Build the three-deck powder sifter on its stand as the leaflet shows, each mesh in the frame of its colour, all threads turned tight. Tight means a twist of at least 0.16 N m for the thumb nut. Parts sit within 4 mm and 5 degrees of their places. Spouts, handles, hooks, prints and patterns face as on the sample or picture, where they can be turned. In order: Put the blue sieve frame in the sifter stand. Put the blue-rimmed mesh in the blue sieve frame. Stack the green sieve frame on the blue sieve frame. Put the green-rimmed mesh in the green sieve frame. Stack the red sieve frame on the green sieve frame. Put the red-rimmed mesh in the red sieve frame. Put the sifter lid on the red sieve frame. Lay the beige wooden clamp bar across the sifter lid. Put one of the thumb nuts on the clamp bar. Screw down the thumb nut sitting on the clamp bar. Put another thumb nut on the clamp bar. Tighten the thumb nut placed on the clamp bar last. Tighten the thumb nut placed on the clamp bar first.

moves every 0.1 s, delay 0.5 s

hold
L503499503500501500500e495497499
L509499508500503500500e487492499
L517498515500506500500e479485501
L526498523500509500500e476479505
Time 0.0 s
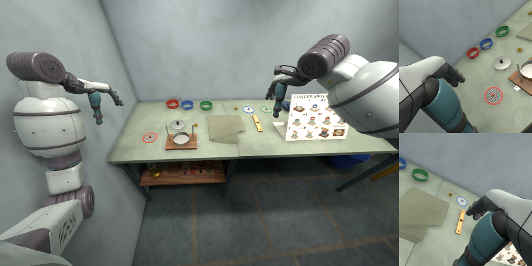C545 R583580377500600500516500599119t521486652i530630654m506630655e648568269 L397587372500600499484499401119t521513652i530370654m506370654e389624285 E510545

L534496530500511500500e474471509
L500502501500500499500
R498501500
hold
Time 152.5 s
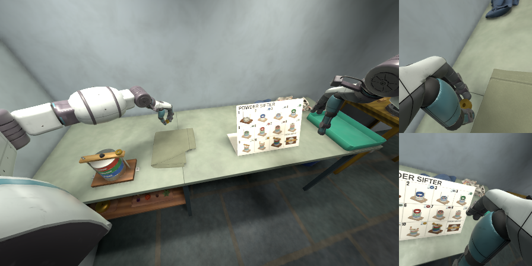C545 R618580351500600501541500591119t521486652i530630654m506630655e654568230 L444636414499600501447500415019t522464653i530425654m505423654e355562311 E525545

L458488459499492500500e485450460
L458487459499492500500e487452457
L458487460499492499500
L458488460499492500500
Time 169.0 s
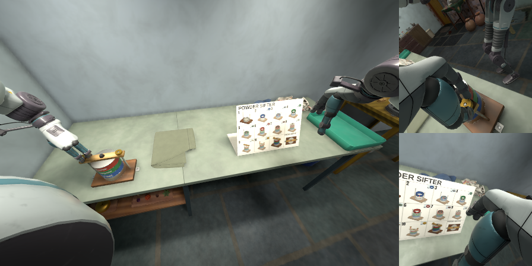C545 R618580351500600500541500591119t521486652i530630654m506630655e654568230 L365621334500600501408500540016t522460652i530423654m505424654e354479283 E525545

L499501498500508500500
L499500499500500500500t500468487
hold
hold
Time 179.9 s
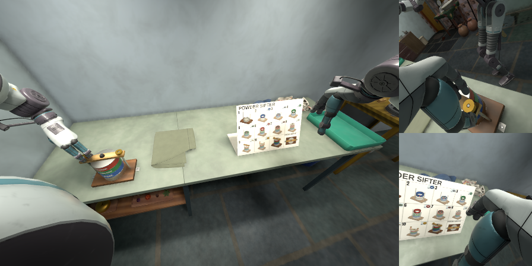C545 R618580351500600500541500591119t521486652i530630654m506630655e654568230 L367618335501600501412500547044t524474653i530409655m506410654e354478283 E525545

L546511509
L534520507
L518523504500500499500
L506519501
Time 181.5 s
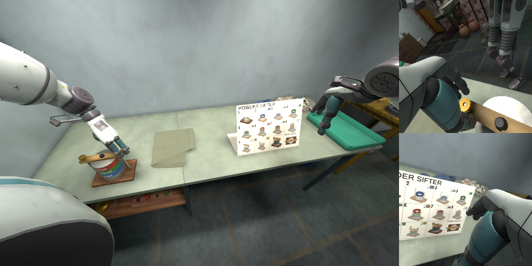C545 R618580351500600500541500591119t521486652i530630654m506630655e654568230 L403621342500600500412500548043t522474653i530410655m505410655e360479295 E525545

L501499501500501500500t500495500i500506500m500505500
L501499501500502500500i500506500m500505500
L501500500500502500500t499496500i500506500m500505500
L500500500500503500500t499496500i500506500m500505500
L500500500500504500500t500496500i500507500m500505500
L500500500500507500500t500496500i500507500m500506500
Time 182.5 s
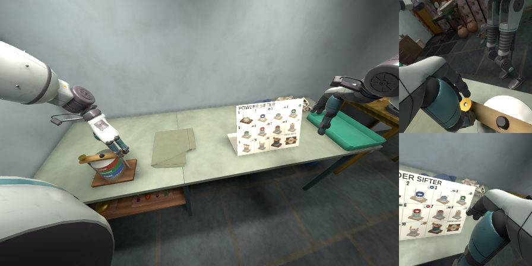C545 R618580351500600500541500591119t521486652i530630654m506630655e654568230 L404621342500600500414500551029t521468653i530419655m505418655e360480295 E525545

L499501501500543501500t501480494i499518495m501506496
L499500501500543501500t503467488i499526491m501510494
L499500501500544501500t504465487i499527490m501511495
L499500501500544501500m501511495
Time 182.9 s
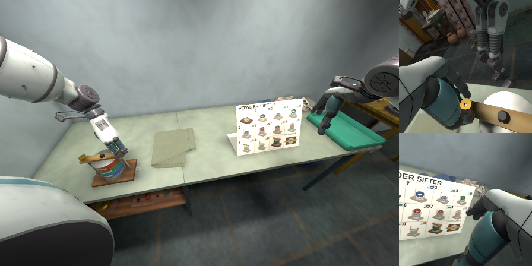C545 R618580351500600501541500591119t521486652i530630654m506630655e654568230 L404621343500600500425500566022t522465653i530421655m505424655e362480299 E525545

L499500501501543501500t504469488i499525491e526489516
L499500502501543500500
L499500501501543500500t504467487i499526490
L499500501500544500500
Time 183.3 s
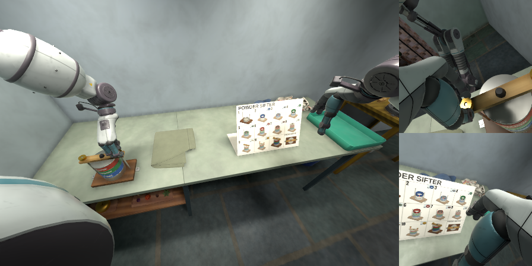C545 R618580351500600500541500591119t521486652i530630654m506630655e653568230 L404621343501600500475500597018t521462653i530422655m505425654e368482308 E525545

L500500501500544501500
L500500501501543501500t504470489i501524491m501510496e502495498
L500500501501543500500t504467487i501526490m502511495
L500500501501543500500t504469488i500525490
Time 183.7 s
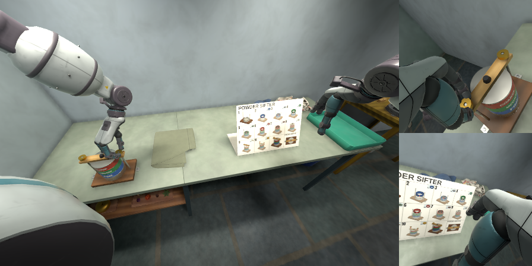C545 R618580351500600500541500591119t521486652i530630654m506630655e653568230 L404621343500600500535500594017t521461653i530423655m505425654e377478314 E525545

L500500501501543500500t503475491i498519493m501509496e502489492
L501500501501543500500t504471489i498520492m501510495e483499484
L501500501501541500500t505468488i498522491m501511495
L500500501501527500500t505466486i498524490m502512494
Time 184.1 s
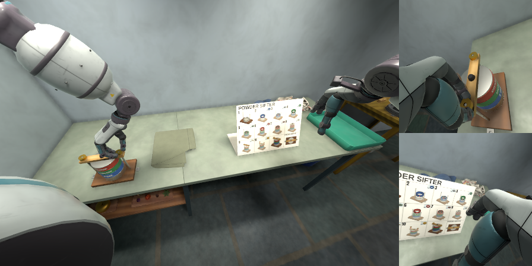C545 R618580351500600500541500591119t521486652i530630654m506630655e653568230 L404621343500600499582501557017t521462653i529423655m505425654e383474316 E525545

L500500501
Lm501512495
Lt505466487
L500500501
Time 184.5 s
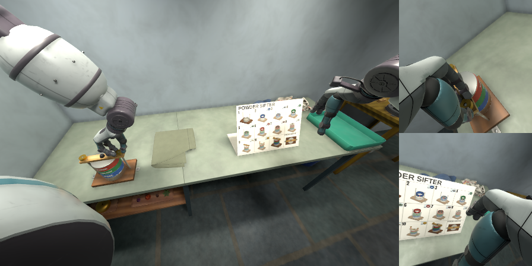C545 R618580351500600500541500591119t521486652i530630654m506630655e653568230 L404621344500600499600500500017t520462653i531424655m505425654e380472312 E525545

L500500500500500500500
hold
hold
hold
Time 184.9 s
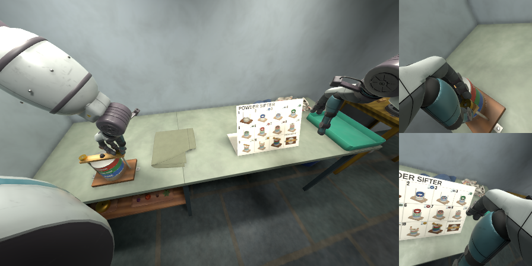C545 R618580351500600501541500591119t521486652i530630654m506630655e654568230 L405621344500600500597500476017t521462652i530424655m505425654e378471309 E525545

hold
L500500501500499500500t503483495i499513496m501506497
L500500501500498500500t501500500i500501500m500501500
L500500501500498500500t500501500i500499500m500499500
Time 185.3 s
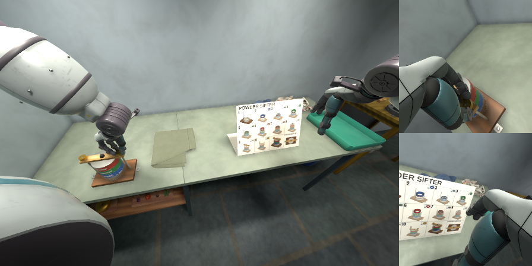C545 R618580351500600500541500591119t521486652i530630654m506630655e654568230 L405621344500600500597500476016t520462653i530424655m505425654e378471309 E525545

L500500501500498500500
Lt500500499i500499500m500499500
L500501501500498500500m500499500
L500500501500493500500t501504500i500495500m500495500
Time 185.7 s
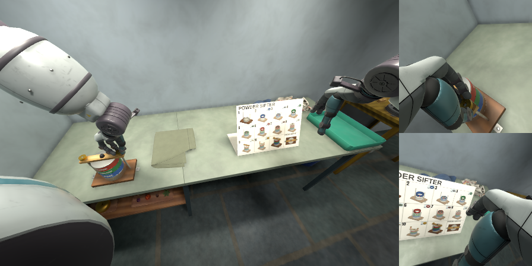C545 R618580351500600500541500591119t521486652i530630654m506630655e654568230 L405621344500600500597500477017t520462653i530424655m505425654e378471309 E525545

L500500500500485500500t501508500i499491499m501490499
L499500500500472500500t501509501i499491499m501488499
L499501500499460500500t501504501i500495500m501494500e498514510
L499501501499454500500i500499500
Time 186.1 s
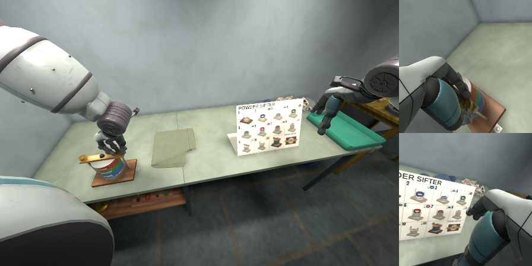C545 R618580351500600500541500591119t521486652i530630654m506630655e654568230 L405621344500600500598500479021t520464653i531422655m504423655e378472309 E525545

L499501501499453500500t500498500m501502500
L499500500499452500500
L499500499499452500500t500499500m500501500
L499500499499452500500
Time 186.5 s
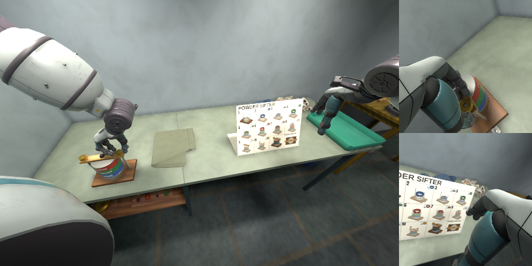C545 R618580351500600500541500591119t521486652i530630654m506630655e654568230 L404621344500600500600500507039t521472653i530413654m505412654e377474311 E525545

L499501499499452499500e482514492
L499500499500452499500
L499500500500453499500
L499500499499453499500
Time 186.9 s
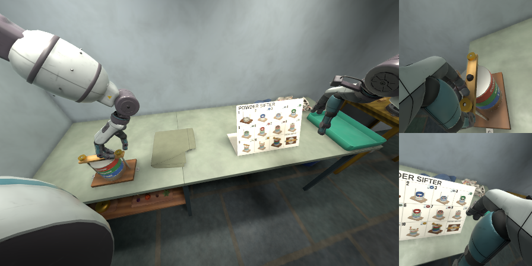C545 R618580351500600501541500591119t521486652i530630654m506630655e654568230 L404621344500600500574500567037t521471653i530413654m506413654e374480313 E525545

L499501499499453499500
L500501499500452500500
L500500499500452500500
L500500498500452499500
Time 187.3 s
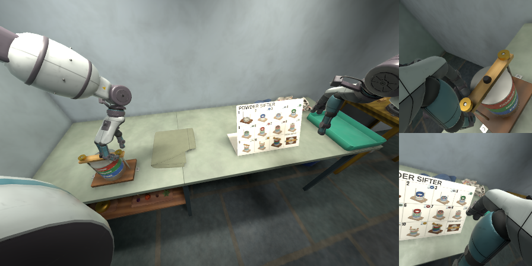C545 R618580351500600500541500591119t521486652i530630654m506630655e654568230 L404621343500600501517499599037t521471653i530413654m506413654e367486310 E525545

L500500498500453499500
L500500498500453499500
L500500499500455499500
L500500499500470499500
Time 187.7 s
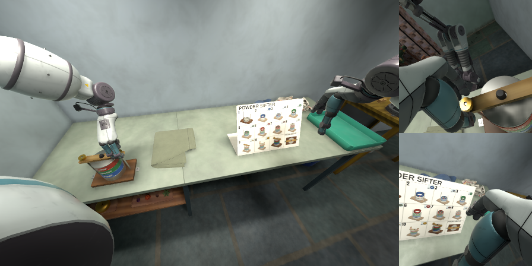C545 R618580351500600501541500591119t521486652i530630654m506630655e654568230 L404621343499600500453499588037t521471653i530413654m506413654e359488302 E525545

hold
hold
hold
L499501501t500496500i500503500m500503500
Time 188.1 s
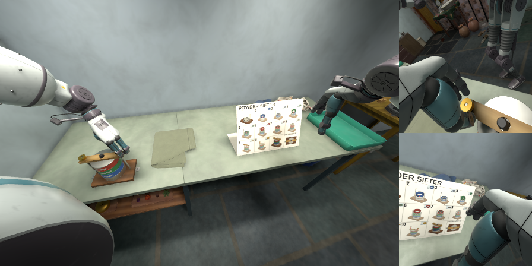C545 R618580351500600501541500591119t521486652i530630654m506630655e654568230 L404621342500600500409500541037t521471653i530413654m506413654e355484291 E525545

L499500501500501500500t500495500i500504500m500505500
L499500500500502500500t500495500i500504500
L499500500500503500500t500495500i500504500m500505500
L500500500500506500500t500496500i500504500m500505500
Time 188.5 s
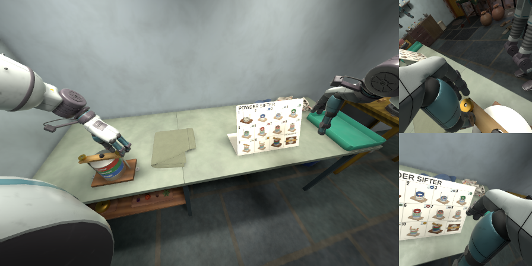C545 R618580351500600500541500591119t521486652i530630654m506630655e654568230 L404621342500600500403500524037t521471653i530413654m506413654e353482286 E525545

L500500501500510501500t500496500i500504500m500505500
L500501501500516501500t500501500i500505500m500505500
L500500501500522500500t500499500i500501500m501500500
L499501500500525500500t500486496i500509497m501503498
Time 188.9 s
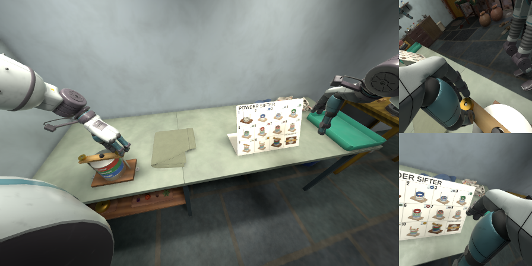C545 R618580351500600500541500591119t521486652i530630654m506630655e654568230 L404621342500600500403500525028t521466653i530417654m506418654e353482286 E525545

L499501501500525500500t502471490i500516494m501507496
L499500501500525500500t504463485i499523491m500512495
L499500500500526500500t503465486i499524491
L500500500500526501500t502472490i499521493m500509497e508504516
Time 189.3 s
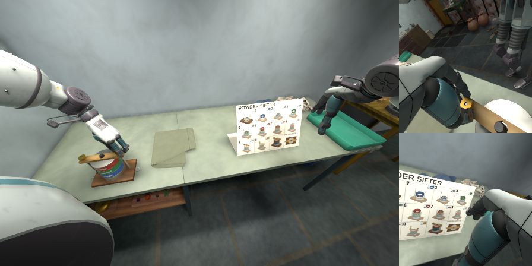C545 R618580351500600500541500591119t521486652i530630654m506630655e654568230 L404621343500600500409500541022t522465654i530420655m505423655e354483289 E525545

L499499500500525501500t501475492i500519494m501507498
L499499500500525501500t501476492m501506498
L499500500500525500500t502473490i500520493m501507497
L499500500500526500500t502469488i500523492m501509496
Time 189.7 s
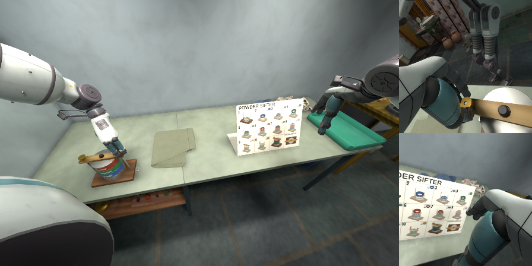C545 R618580351500600500541500591119t521486652i530630654m506630655e654568230 L404621343501600500429500571018t522460653i530420654m506424654e355487294 E525545

L499500500500526500500t502466486i500525491m501510495
L498500500501526501500
L498500500501525501500e513494512
L498500500500525501500
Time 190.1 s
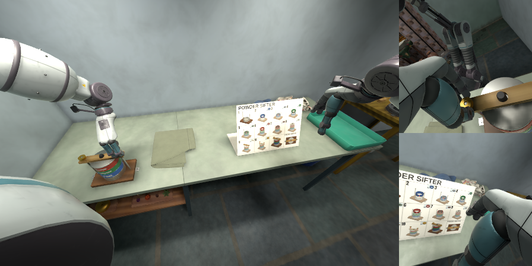C545 R618580351500600500541500591119t521486652i530630654m506630655e653568230 L403621343500600500458500591019t522461653i529420655m506424654e357489300 E525545

L498500501500525501500
L498500501500519500500
L498499500501513500500
L498500500501509500500
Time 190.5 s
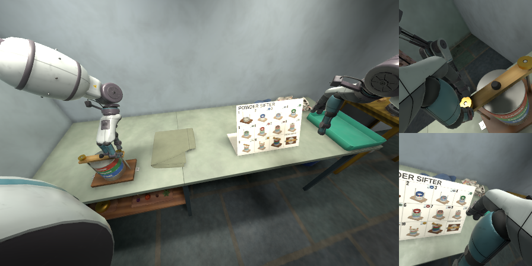C545 R618580351500600500541500591119t521486652i530630654m506630655e654568230 L404621343501600500493500600018t521460653i530420654m506423654e360490305 E525545

L497500500501509501500
L497500501500508500500
L498500501500510500500
L498500501500515500500
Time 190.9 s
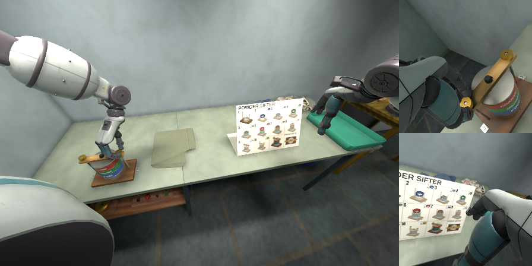C545 R618580351500600500541500591119t521486652i530630654m506630655e653568230 L404621343501600499522501597018t521460653i530420654m506423654e365488309 E525545

L498500501501521500500
L498500501501525500500
L498499501501525501500
L498500501500519501500
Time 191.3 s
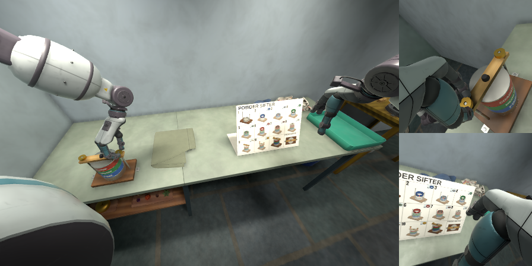C545 R618580351500600500541500591119t521486652i530630654m506630655e653568230 L404621344501600500534500594018t521461653i530420654m506423654e366487310 E525545

L498500502500513500500
L497500502501509500500
L497499501501509500500t505466486m500510496
L497499501501508500500e505493500
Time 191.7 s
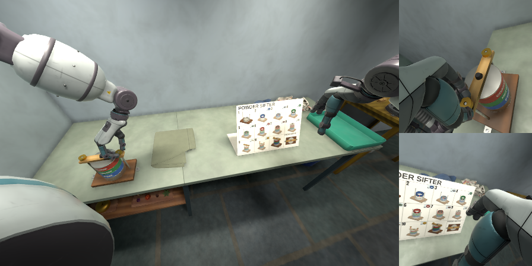C545 R618580351500600500541500591119t521486652i530630654m506630655e653568230 L404621344501600500560500580018t521461653i530420654m506423654e369486312 E525545

L498500502500510500500
L498500502500515500500
L498500502501521500500
L498499502501525500500
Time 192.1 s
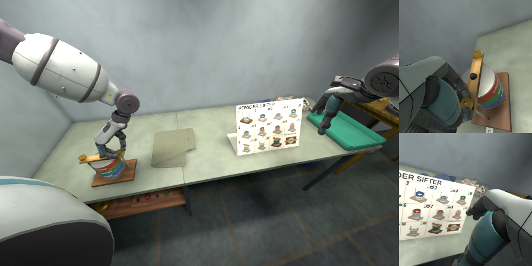C545 R618580351500600501541500591119t521486652i530630654m506630655e654568230 L404621344500600500573500568018t521461653i530420654m506424654e371484313 E525545

L499500500501526500500
L499500500501526500500
L499499500501525500500
L499499501500525500500
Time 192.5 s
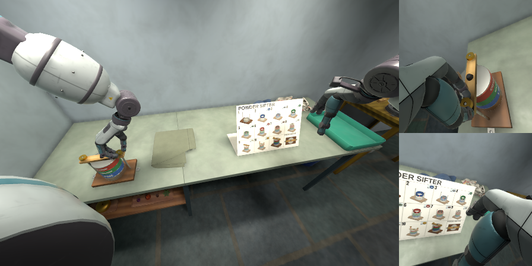C545 R618581351500600500541500591119t521486652i530630654m506630655e654568230 L404622344500600499584500554017t522461653i531421654m505424653e373482314 E525545

L499500501500526500500t500467486i498521492e504488493
L499500501501526500500
L499499501501524500500
L499499501501516500500t498467486
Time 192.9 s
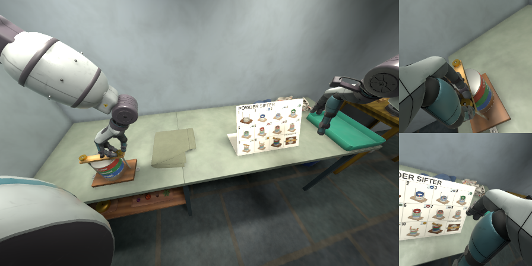C545 R618580351500600500541500591119t521486652i530630654m506630655e654568230 L405622344500600500598500521015t525460653i531423654m504424653e375479313 E525545

hold
L499500501
hold
Lt497467486
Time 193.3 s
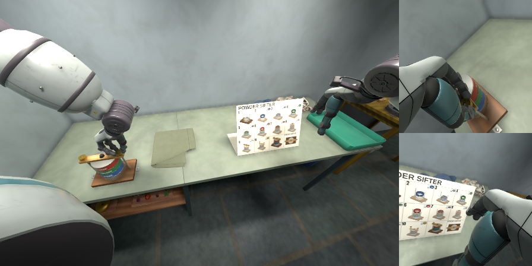C545 R618580351500600500541500591119t521486652i530630654m506630655e653568230 L405621344500600500599500486016t526460653i530423654m504425653e376474310 E525545

hold
hold
L500500500t497467487m502510496
hold
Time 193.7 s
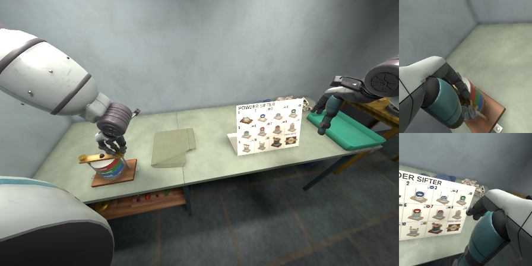C545 R618580351500600501541500591119t521486652i530630654m506630655e654568230 L405621344499600500597501477016t525460653i529423654m504424653e376473309 E525545

hold
Lt496468487
L500500500
hold
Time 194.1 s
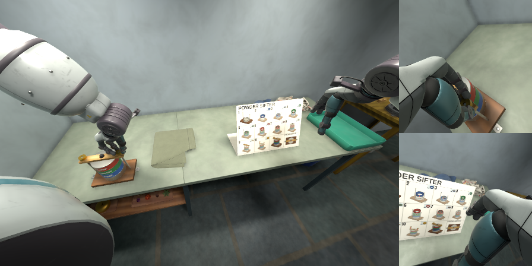C545 R618580351500600500541500591119t521486652i530630654m506630655e654568230 L405621344499600500597501476016t524460653i529423654m504424654e376473309 E525545

hold
hold
L499500500500498500500t497474490i500517494m502509496
L498500500500496500500t499490497i500507498m501504499
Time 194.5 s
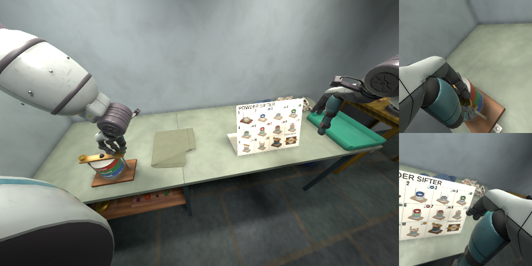C545 R618580351500600500541500591119t521486652i530630654m506630655e654568230 L405621344500600500597501477016t523460653i529423654m504424654e376473309 E525545

L498500500500496500500t501500500i499500500m499500500
L498500501500496499500t500501500i499499500m500499500
L499500500500496499500i499498500
L499500500500496500500m500499500
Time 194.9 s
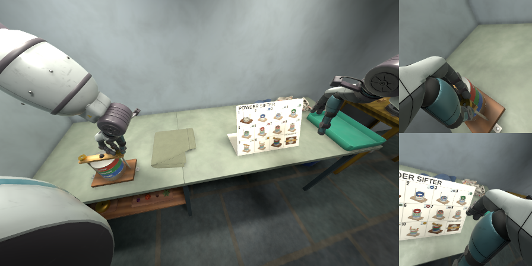C545 R618580351500600500541500591119t521486652i530630654m506630655e654568230 L405621344500600500597500477016t523460653i530423654m504423654e376473309 E525545

L499500500500492500500t500500499i500497500m500497500
L499500500499485500500t500505499i500493500m500493500
L499500501499472500500t499508499i501489500m501492500
L499500501500461500500t499508500i500493500e499514510
